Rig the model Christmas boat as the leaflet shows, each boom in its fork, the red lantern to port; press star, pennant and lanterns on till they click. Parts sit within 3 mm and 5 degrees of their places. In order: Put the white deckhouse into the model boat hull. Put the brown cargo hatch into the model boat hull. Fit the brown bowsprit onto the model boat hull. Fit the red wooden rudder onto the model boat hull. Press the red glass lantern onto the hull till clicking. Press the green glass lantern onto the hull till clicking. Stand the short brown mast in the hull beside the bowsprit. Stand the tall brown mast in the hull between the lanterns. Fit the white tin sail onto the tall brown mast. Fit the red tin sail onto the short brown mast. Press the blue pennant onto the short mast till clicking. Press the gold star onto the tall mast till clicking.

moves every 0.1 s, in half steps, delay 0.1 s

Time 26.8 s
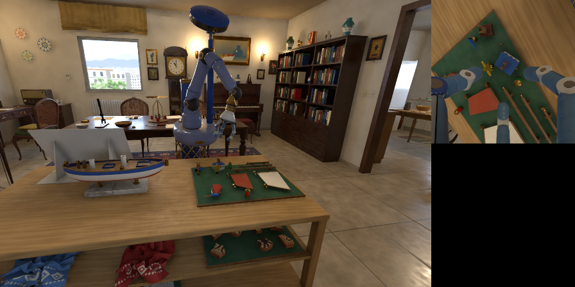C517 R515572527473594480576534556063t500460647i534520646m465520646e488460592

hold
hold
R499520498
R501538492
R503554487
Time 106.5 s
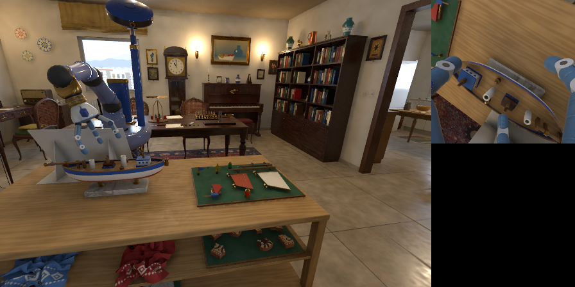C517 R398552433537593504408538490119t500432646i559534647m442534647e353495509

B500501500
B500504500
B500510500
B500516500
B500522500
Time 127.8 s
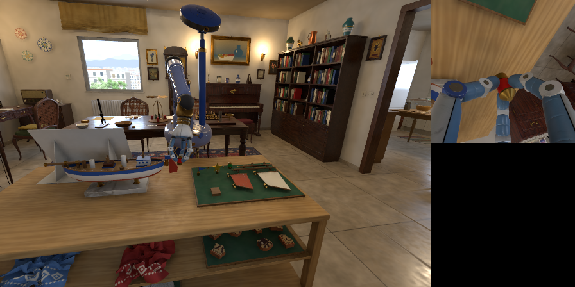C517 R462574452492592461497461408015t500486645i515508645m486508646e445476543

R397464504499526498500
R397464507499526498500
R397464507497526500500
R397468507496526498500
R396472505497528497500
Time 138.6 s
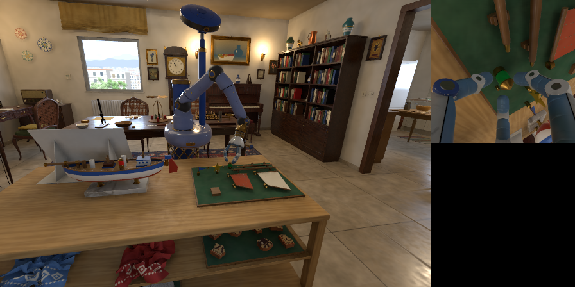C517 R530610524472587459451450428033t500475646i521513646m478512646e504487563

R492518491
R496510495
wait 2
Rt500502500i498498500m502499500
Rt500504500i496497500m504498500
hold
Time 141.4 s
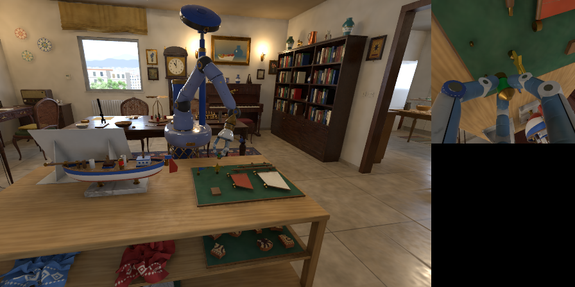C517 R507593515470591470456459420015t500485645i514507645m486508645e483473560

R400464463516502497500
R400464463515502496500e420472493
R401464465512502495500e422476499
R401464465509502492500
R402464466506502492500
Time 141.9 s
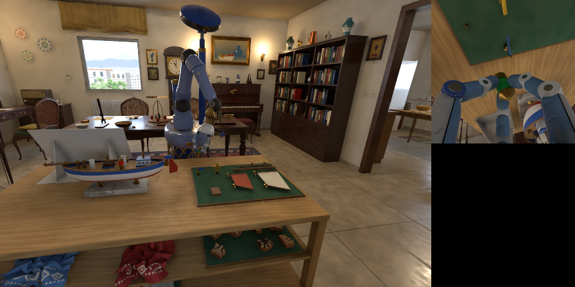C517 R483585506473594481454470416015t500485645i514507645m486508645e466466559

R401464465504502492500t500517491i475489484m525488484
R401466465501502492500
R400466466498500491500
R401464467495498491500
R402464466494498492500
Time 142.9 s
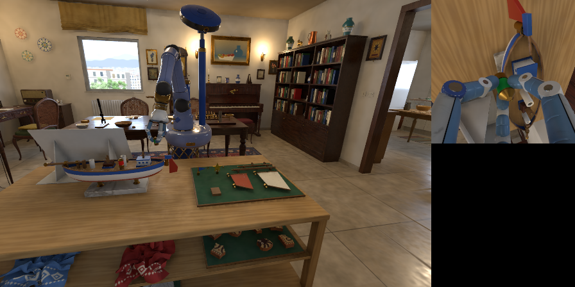C517 R430565486487595473454470417015t500485645i514508645m485508645e440459570

R401482467490488503500
R402504466491486505500e446518482
R409528468495486507500
R424546474499486506500
R448556481503488503500
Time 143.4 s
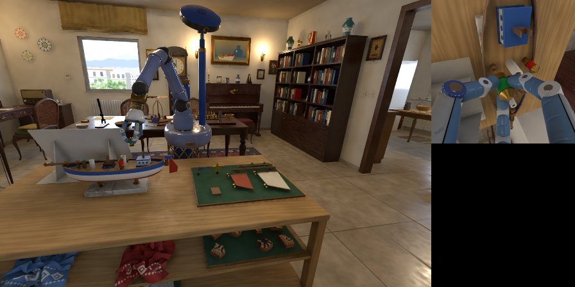C517 R403568477488593466466464413015t500485645i514508645m486508645e425465565

R470552488501492502500
R486542496
R497522500
hold
hold
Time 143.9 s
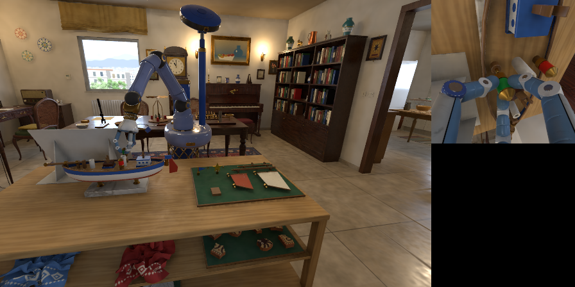C517 R399577475488593466469464412015t500485645i514508645m486508645e421469560

hold
R500500500i474490484
hold
hold
hold
R503502500498500501500
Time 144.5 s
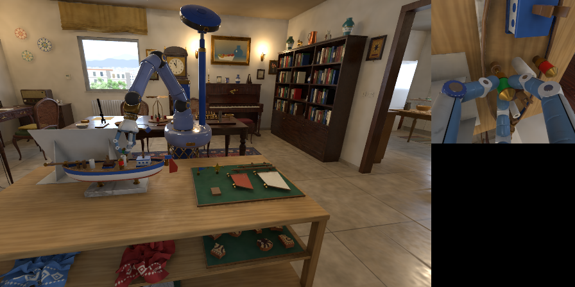C517 R399577475488593466469464412015t500485645i514508645m486508645e421469560

R503506500497500503500
R504510502494500502500
R501512502
R501510502498500501500
R501512502
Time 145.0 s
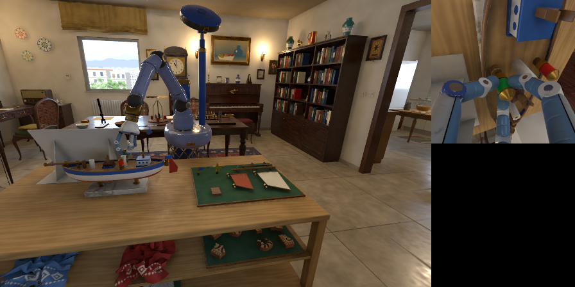C517 R399579475487592463470461413015t500485645i514508645m486508645e422469559

R500512500
R500510500
R500510500t500516491m527489482
R500510500
R500500500m526489483
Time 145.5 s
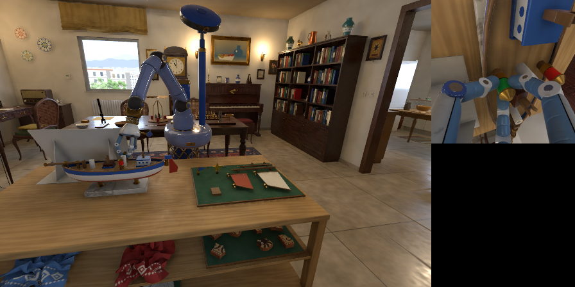C517 R399582475486592463470460413015t500486645i514508645m486509645e422470558

hold
hold
hold
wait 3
R500502500
R500508500
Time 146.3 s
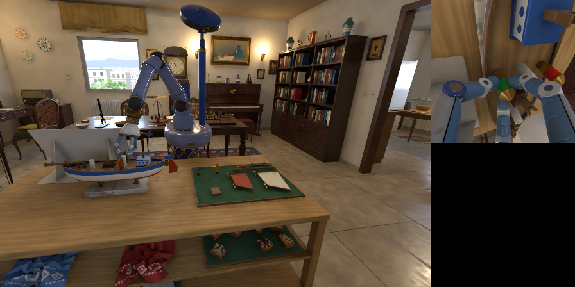C517 R399582475486592463470461413015t500486645i514509646m486509645e422470558

R500512500t500515492
R500516500
R500520500
R499524498
R499526498t500515491i476485483m524485484
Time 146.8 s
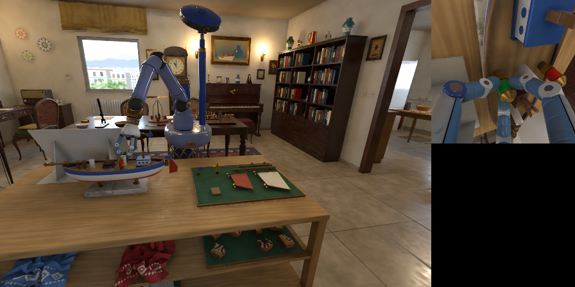C517 R399582475486592462470460413015t500487644i513510645m486510645e422470557

R500502497500500500500
hold
hold
R499504498t500516491i476487485m524487485
hold
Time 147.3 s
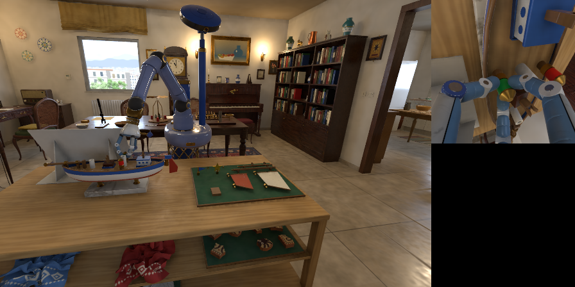C517 R399582475486591462470460414015t500486644i514509645m485509645e422470557

hold
R500500500
hold
hold
hold
R500500500
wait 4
Rt500509496i486492493m514493493
Rt500501500i498499500m502499500
Rt500499500i501500500m499500500
Rt500499500i501501500m499501500
Rt500498499i501501499m499501499
Rt500498499i502501499m498501499
Rt500496500i503502500m497502500
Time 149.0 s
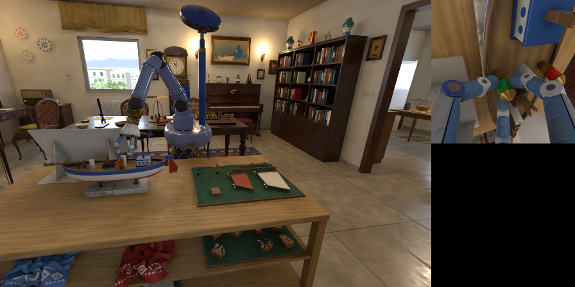C517 R399582475486592462470460413021t500483644i516510645m483510645e422470557

Rt500497500
Rt500496501i503502501
Rt500496502i503501501m498501501
Rt500496502
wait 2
R503476510502500499500t500495500i504503500m496502500
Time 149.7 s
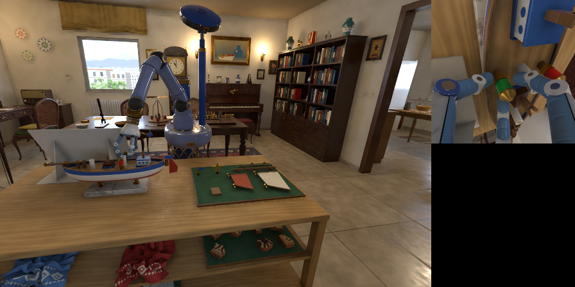C517 R399582475486592462470460413032t500476646i521512646m479512646e422470557

R514456520
R543458530501506494500
R573476536500512487500i502501500
R594494536502516483500
R603508534500518482500
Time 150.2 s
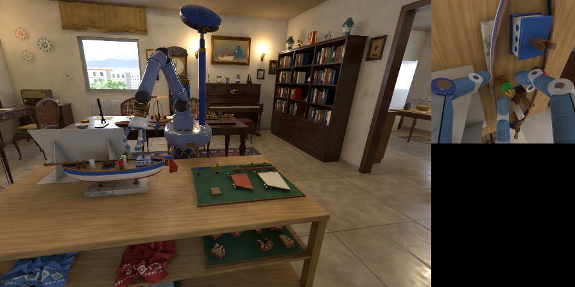C517 R413574483491593463461463416041t500471646i525515646m476514646e430462566

R606514532502518480500
R605516533502516480500
R605516533502516480500
R605516533502516480500
R606516532502514480500
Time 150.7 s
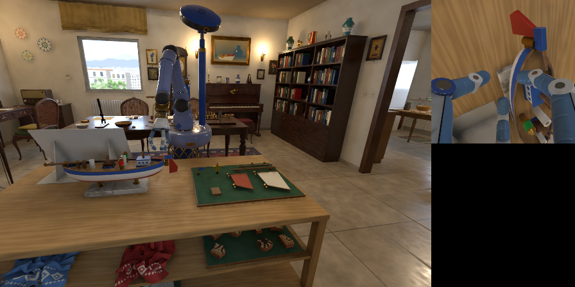C517 R442579493501594465442472424041t500471646i525515646m475514646e440459569

R606518532505514481500
R605518533505514481500
R605516530503512482500
R605516533505512481500
R605516533506512482500
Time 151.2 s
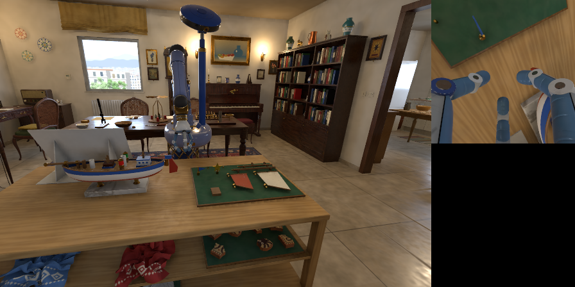C517 R471583502513594467429486431041t500471646i525515646m475514646e449459569

R603516532506512482500
R606516532506512482500
R606516532506512482500
R606516532506512482500
R605516533506512482500
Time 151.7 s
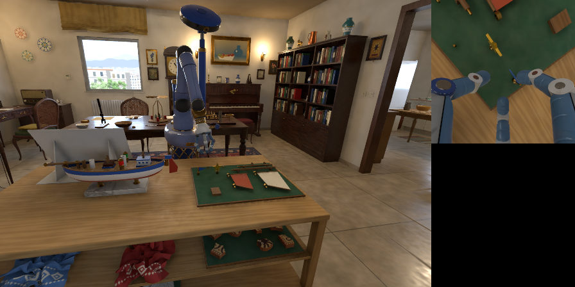C517 R500588511524593471420501440041t500471646i525515646m475514646e461461566

R605514533507512484500
R605516533509514482500
R606516532508516481500
R606516532508516481500
R605516533508516481500
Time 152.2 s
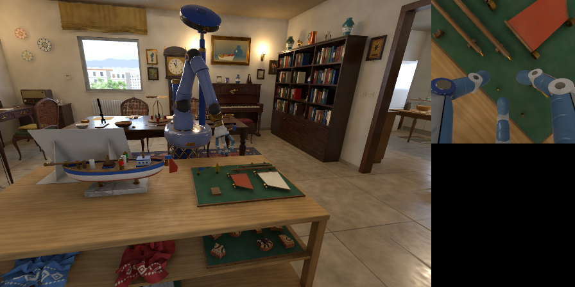C517 R529592520534590474414519453041t500471646i525515646m475514646e475466564

R603518532509516482500
R601520529507518484500
R591526523506516485500
R576532518504512486500e547538485
R549536506502508490500e535538479
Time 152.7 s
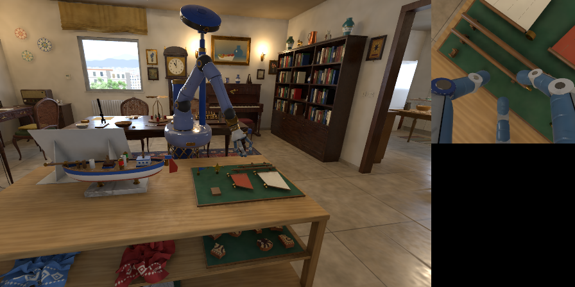C517 R554599528542587474411533468041t500471646i525515646m475514646e490475563

R526536500e521532475
R509522495500500497500e509520480
Re502506490
hold
hold
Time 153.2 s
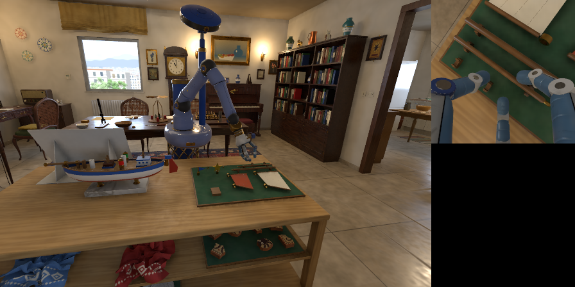C517 R558604527544586474412536469041t500471646i525515646m475514646e493479559

hold
Rt500491500i497498501m504498501
hold
Rt500491500i497498501
Rt500494500i495497500m505497500
Ri495497499m505497499
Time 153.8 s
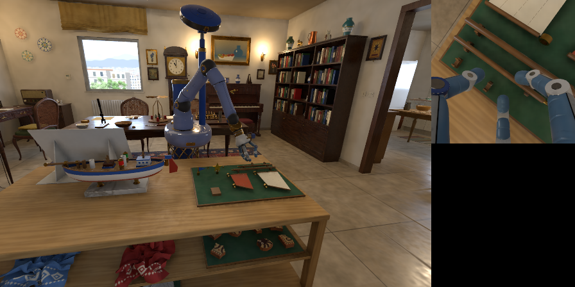C517 R558604527544586474412536469043t500462646i522513648m479512647e493479559

Ri495497499
hold
hold
hold
R507514496
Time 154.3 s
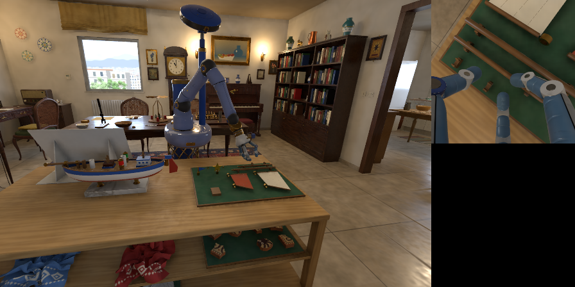C517 R558604527544586474412536469037t500459646i517510647m483510646e493479559

R514528491
R517534489498500501500
R515532490
R512528493
R508520494
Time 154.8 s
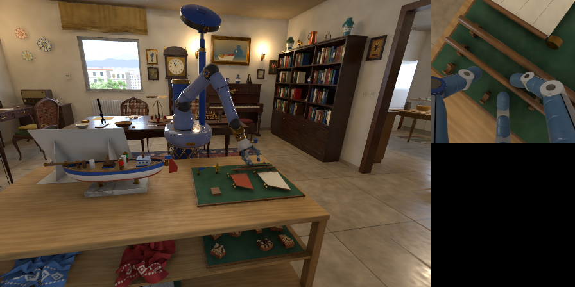C517 R562612525543586474412535469037t500459646i517510647m483510646e498486556

R505508496
R502502499
hold
Rm500500501
Ri497498501
Rm504498500
Ri496498500m504498500
